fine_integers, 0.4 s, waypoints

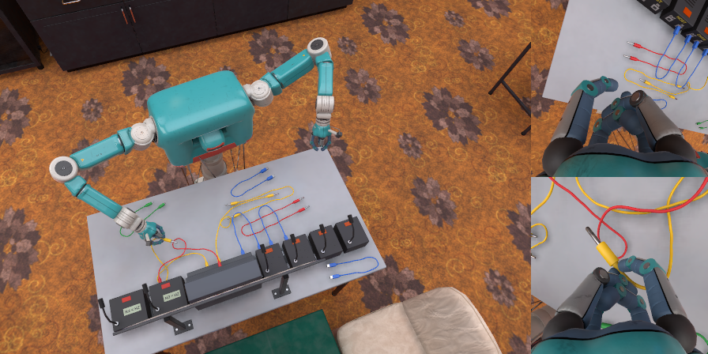R 386 -364 98, 32 39 -86, -55 -67 -50, 0, tips 0 18 96, 7 0 121, 0 -16 69, -8 0 121. L 361 414 293, 38 -17 -91, 82 -38 42, 0, tips 0 -18 96, 12 0 123, 0 16 68, -12 0 123. Base. Camera 1033 -185 1659, -42 21 -88, 42 91 1
38633,-36407,9810,-24787,8893,-2356,0,0,1777,9584,692,0,12075,0,-1558,6861,-806,0,12138,36077,41440,29321,23267,14892,3311,0,0,-1795,9577,1165,0,12314,0,1568,6792,-1166,0,12313,0,0,0

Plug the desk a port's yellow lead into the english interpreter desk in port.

40710,-36838,8850,-22468,14408,-3838,0,0,2344,8537,-126,0,11577,0,-1590,7540,84,0,11632,36098,41453,29302,23267,14893,3308,0,0,-2383,8450,1155,0,12316,0,1581,7505,-1155,0,12315,-7,0,-2
